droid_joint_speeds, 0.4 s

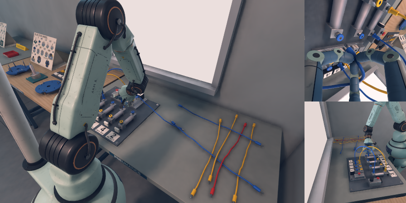R joints -8 24 126 82 41 -145, 411 228 128, 13 69 -71, 13 70 70, 7, tips 0 -13 129, 9 5 134, -11 4 134. Torso joints 303. Base. Camera -120 -369 693, 65 46 -60, 57 -82 -1

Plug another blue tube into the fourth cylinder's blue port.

[-0.05, 0.16, 0.00, 0.24, -0.02, -0.24, 1.00, 0.000, 0.000, 0.000, 0.000, 0.000, 0.000, 0.000, 0.000, 0.000, 0.000, 0.000, 0.000, 0.000]
